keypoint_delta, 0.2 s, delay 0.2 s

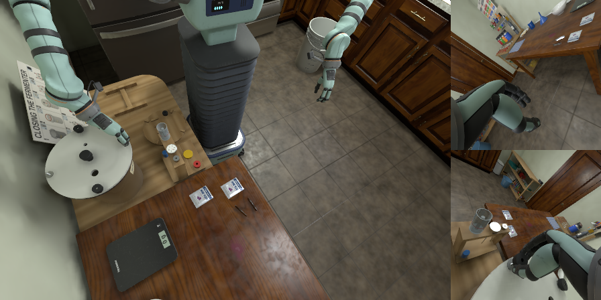R -299 611 328, 0 100 1, 82 0 -57, 20, tips 13 22 104, 17 55 105, 4 53 105. L 443 646 589, 0 100 0, -12 0 99, 32, tips 13 -17 104, 17 -61 105, 3 -62 105. Base. Camera 868, 7 90 44, 100 -7 0

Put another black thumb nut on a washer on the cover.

R500507500512500492487500509t501514497i500492498m500495498 L500500500499500504501500495t500500499i500500500m500500500 B500500500
